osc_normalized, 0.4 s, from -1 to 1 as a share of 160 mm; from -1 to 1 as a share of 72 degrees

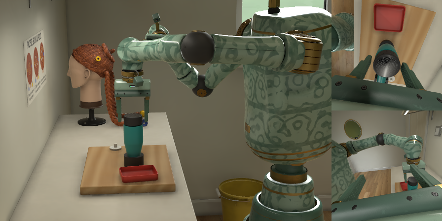R 414 -142 383, -2 100 -7, 100 2 7, 110. L 543 52 188, 1 0 -100, 100 -9 1, 72. Base. Camera 655 1696 627, -13 -96 -25, -99 13 -1

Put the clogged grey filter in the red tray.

[0.000, 0.000, 0.000, 0.000, 0.000, 0.000, -1.00, 0.002, 0.003, 0.003, 0.001, 0.000, 0.014, 0.13, 0.000, 0.000, 0.000]
